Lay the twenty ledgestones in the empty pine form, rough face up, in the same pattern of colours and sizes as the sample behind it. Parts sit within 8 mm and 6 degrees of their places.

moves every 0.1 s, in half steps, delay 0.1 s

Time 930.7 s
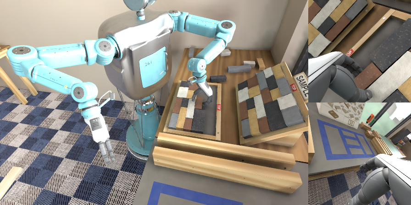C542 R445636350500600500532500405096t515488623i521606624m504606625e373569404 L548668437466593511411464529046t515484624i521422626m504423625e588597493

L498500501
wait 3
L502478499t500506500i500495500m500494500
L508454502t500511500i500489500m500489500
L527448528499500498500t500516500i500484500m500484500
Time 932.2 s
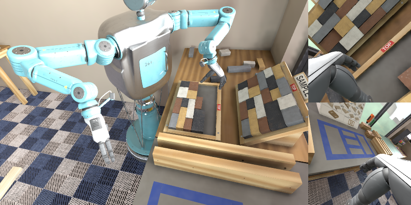C542 R445636350500600500532500405096t515488623i521606624m504606625e373569404 L572658463474596508408473526095t515508624i522398625m504398625e598589528

L585500565498498492500
L587500561498498492500
L590500557500496491500
L591500552500496491500
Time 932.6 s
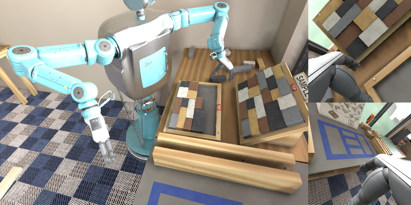C542 R445636350500600500532500405096t515488623i521606624m504606625e373569404 L588658475478597506406478525095t515508624i522398625m504398625e594588550

L594500548497496490500
L596500545497496490500
L599500541499496489500
L602500534500498491500
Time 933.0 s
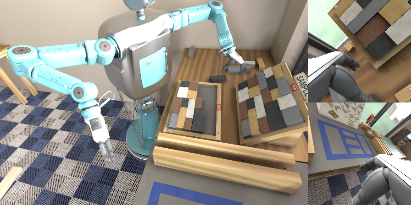C542 R445636350500600500532500405096t515488623i521606624m504606625e373569404 L610658487485599504404485522095t515508624i522398625m504398625e589588562

L602500530498498492500
L603500527497496490500e499494503
L602500523497496490500e506494490
L604502517497496490500e512496477
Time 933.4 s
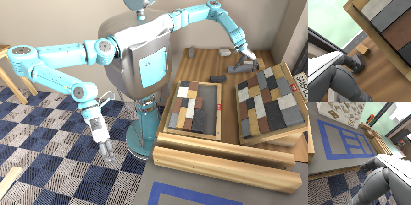C542 R445636350500600500532500405096t515488623i521606624m504606625e373569404 L629658493490599503403490521095t515508624i522398625m504398625e588588565

L604508513498496492500
L601512508498498492500
L592512505498498492500
L575510504498498492500
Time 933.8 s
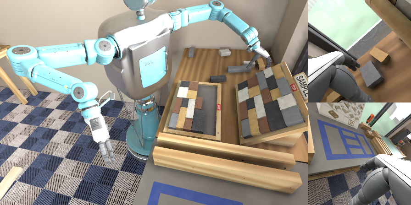C542 R445636350500600500532500405096t515488623i521606624m504606625e373569404 L653660497496600501402496518095t515508624i522398625m504398625e591588559

L556506501499498494500
L529502498
hold
hold
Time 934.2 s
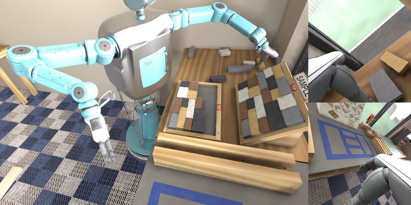C542 R445636350500600500532500405096t515488623i521606624m504606625e373569404 L666661498500600500402500517095t515508624i522398625m504398625e594589552

L500500500
hold
hold
L484516484500504500500
L470530471502508499500
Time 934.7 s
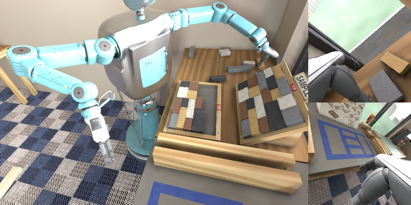C542 R445636350500600500532500405096t515488623i521606624m504606625e373569404 L666661497500600500401500517095t515508624i522398625m504398625e594589552

L471536473502510499500
L481534483500508500500
L492532493
L498530497
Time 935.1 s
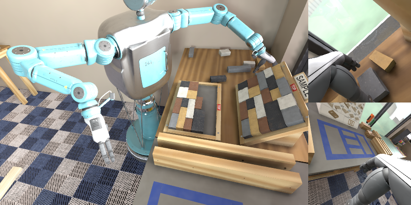C542 R445636350500600500532500405096t515488623i521606624m504606625e373569404 L661668492500600500403500523095t515508624i522398625m504398625e594591551

L499524498
L500516500
hold
hold
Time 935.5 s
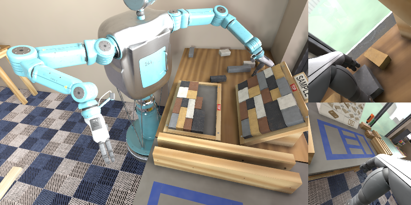C542 R445636350500600500532500405096t515488623i521606624m504606625e373569404 L660673492500600500403500523095t515508624i522398625m504398625e594593549

hold
Lt500495500i500507500m500505500
hold
Lt500496500i500506500m500505500
Lt500496500i500506500m500505500
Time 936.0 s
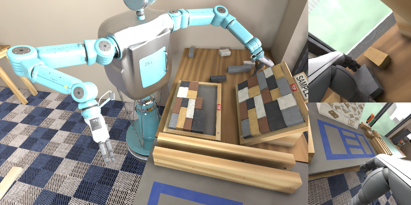C542 R445636350500600500532500405096t515488623i521606624m504606625e373569404 L660673492500600500403500523086t515504625i521404625m504402625e594593549

Lt500496500i500506500m500505500
Lt500496500i500506500m500505500
Lt500496500i500501500m500505500
Lt500496500m500505500
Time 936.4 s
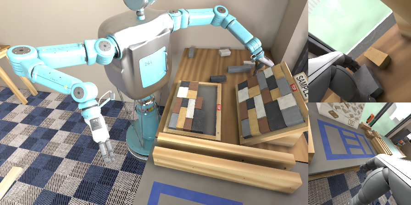C542 R445636350500600500532500405096t515488623i521606624m504606625e373569404 L660673492500600500403500523077t515500625i521410625m504407625e594593549

Lt500496500m500505500
Lt500496500m499500500
Lt500491500i499508500m500503500
Lt501479499i499515500m500507499
